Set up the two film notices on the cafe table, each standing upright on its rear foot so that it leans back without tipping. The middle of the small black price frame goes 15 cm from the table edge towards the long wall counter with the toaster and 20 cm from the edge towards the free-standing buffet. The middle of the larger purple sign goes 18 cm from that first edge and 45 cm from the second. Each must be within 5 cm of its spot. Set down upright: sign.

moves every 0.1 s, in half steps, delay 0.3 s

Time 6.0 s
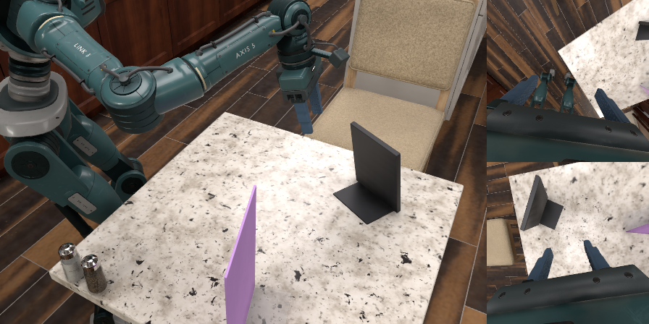C538 R536624443528596494459506409060e456589408 L488585536500600501526501403110e442543595

R553504513502532484500
R553504513502532484500
R555506513500532483500
R559510513500532483500
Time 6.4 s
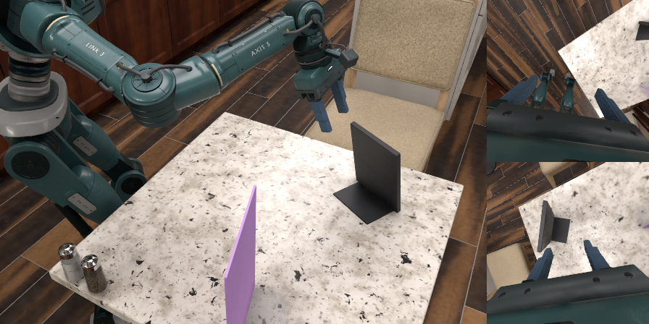C538 R549625446538592486437514424060e464592418 L488585536500600501526501403110e442543595

R559516513500532485500
R551526510501528487500
R540532503502522488500e516504539
R522522500501512493500e510498520
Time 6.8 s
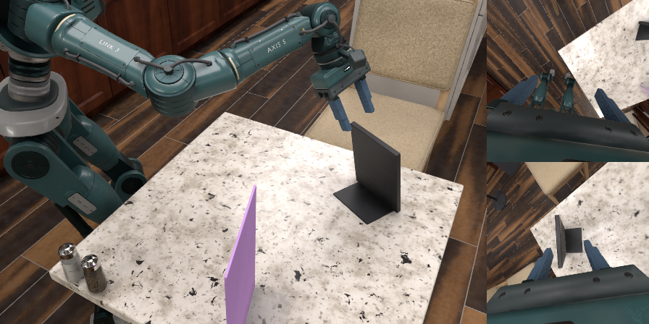C538 R562628448543587476422523442060e471593430 L488585536500600501526501403110e442543595

R506506500
hold
hold
R509528496500500500482
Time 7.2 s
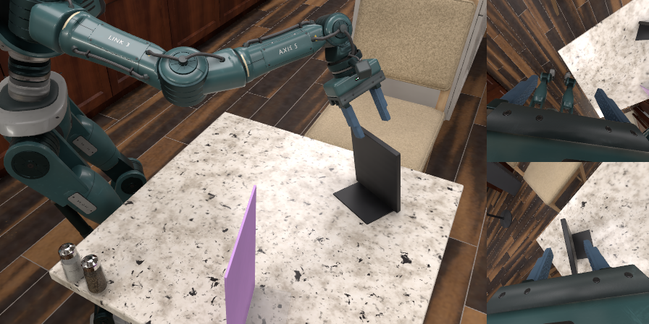C538 R567632449545585472418527451060e473594435 L488585536500600501526501403110e442543595

R519554494
R524564495
R523558497
R516546498
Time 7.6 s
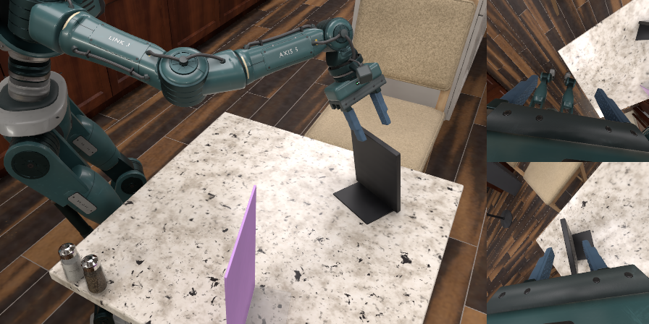C538 R569638448545585472418528451046e474595438 L488585536500600501526501403110e442543595

R512532497
R506516498499500498500
R502504499
hold
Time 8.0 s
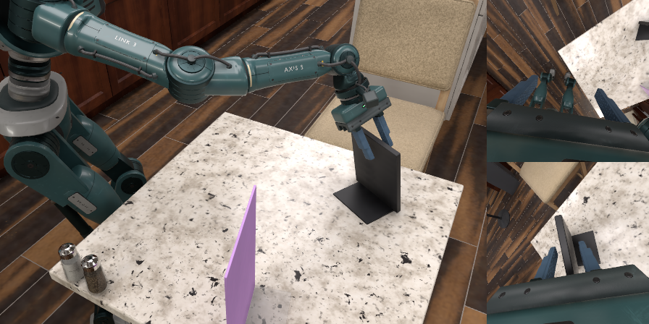C538 R573648447545585472418527450042e475597444 L488585536500600501526501403110e442543595

hold
R501500502500500500460
R500500500500500500460
R500500500500500500460
hold
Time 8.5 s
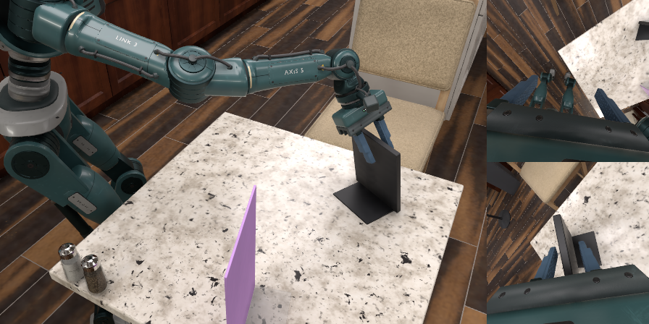C538 R573649447546584471418528450042e475598445 L488585536500600501526501403110e442543595

hold
hold
R500500500
hold
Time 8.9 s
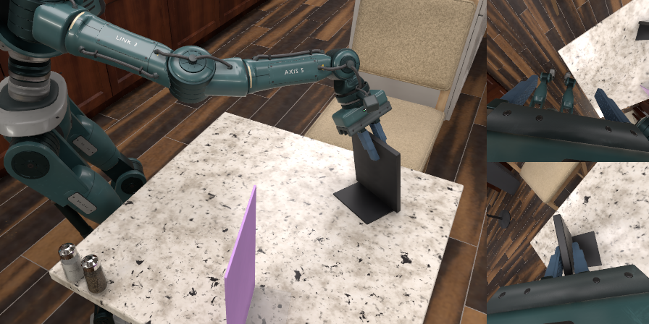C538 R573649447546584471418528450012e475597445 L488585536500600501526501403110e442543595

R500498500
R500490500
R500478500
R500462500
R500458500
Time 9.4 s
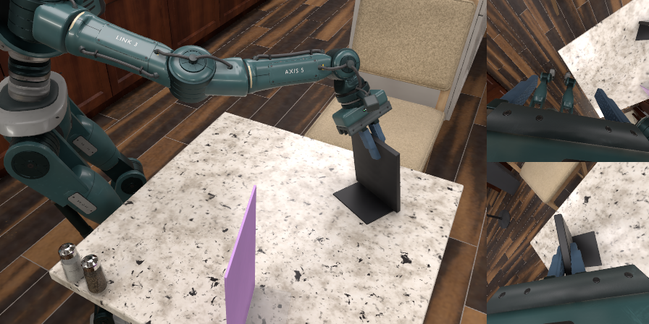C538 R573649447545584471418527450012e475597445 L488586536500600501526501403110e442543595

R501472502
hold
hold
R477498511500496500500
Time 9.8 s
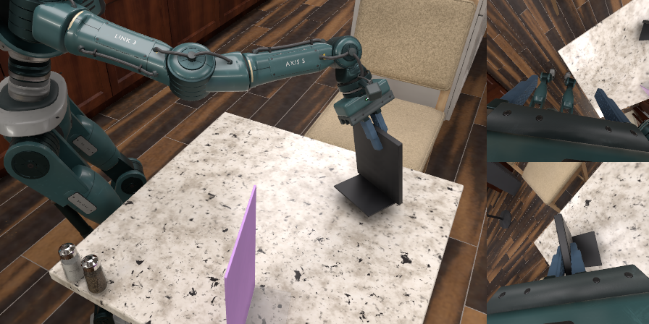C538 R573642447546584471418528450012e476595443 L488585536500600501526501403110e442543595

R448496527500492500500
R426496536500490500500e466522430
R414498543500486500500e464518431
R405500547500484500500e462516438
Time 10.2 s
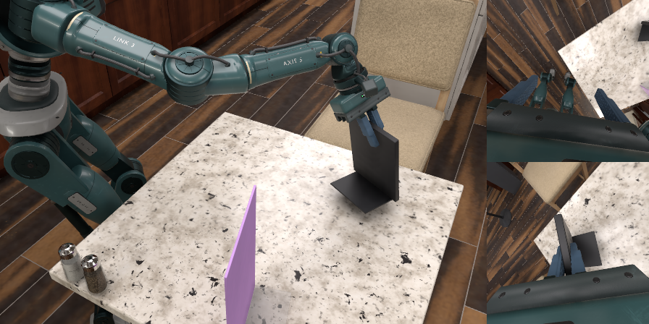C538 R568641450547584473419528448012e473598437 L488586536500600501526501403110e442543595

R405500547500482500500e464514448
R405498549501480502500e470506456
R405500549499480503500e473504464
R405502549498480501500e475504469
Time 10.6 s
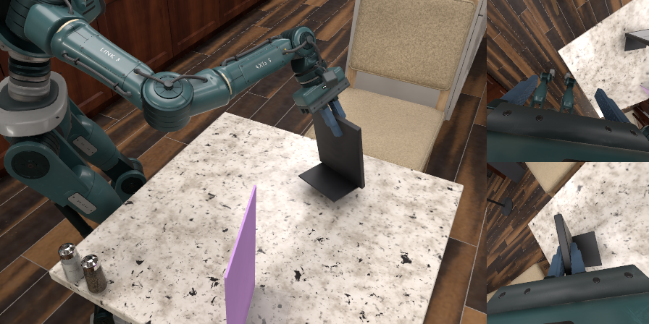C538 R549641461550584478426528438012e464601423 L488585536500600501526501403110e442543595

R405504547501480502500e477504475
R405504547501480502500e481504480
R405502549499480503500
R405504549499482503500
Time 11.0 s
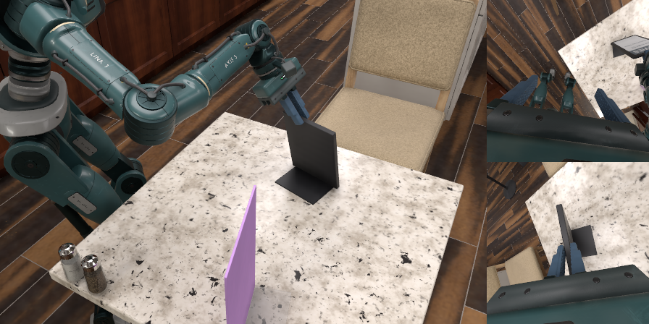C538 R528640472553584486437528428012e458602416 L488585536500600501526501403110e442543595

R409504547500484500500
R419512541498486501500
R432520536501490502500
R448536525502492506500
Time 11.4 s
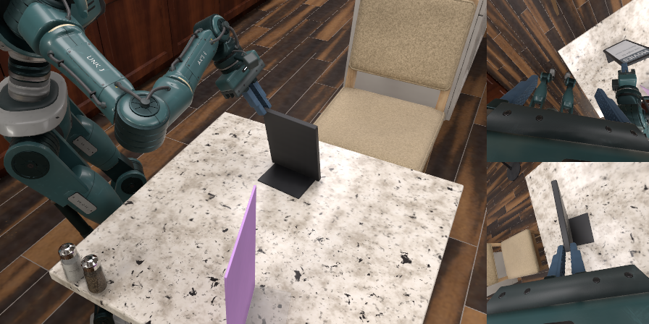C538 R507640482554584493447528420011e456604414 L488585536500600501526501403110e442543595

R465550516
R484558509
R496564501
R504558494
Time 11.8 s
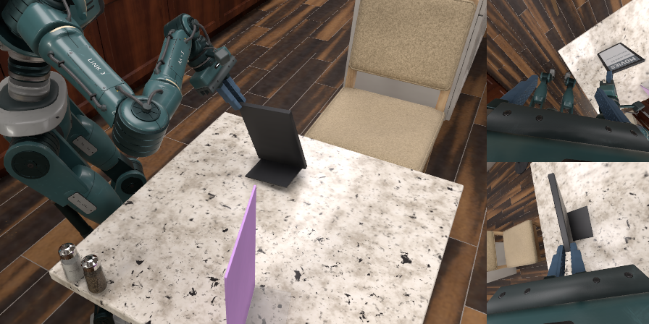C538 R496641488558582497453530417012e455608416 L487585536501600501526500403110e442543595

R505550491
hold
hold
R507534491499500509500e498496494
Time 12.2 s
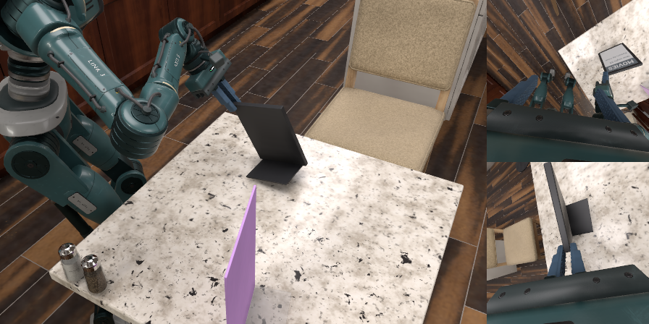C538 R495644490558582498454531417011e455609416 L487585536501600501526500403110e442543595

R507520491
R514510488502500510500
R520504486505500513500
R526500483509500516500
R528498484509502516500
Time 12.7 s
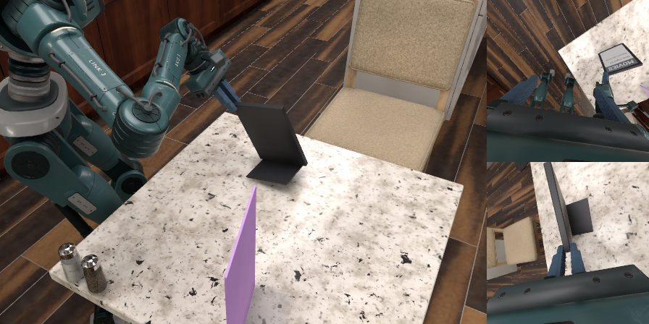C538 R496643489556583499453530417011e455607415 L488586536501600501526500403110e442543595

R528498484509502516500
R526498485508500514500
R522500489506500510500
R516500491503502507500
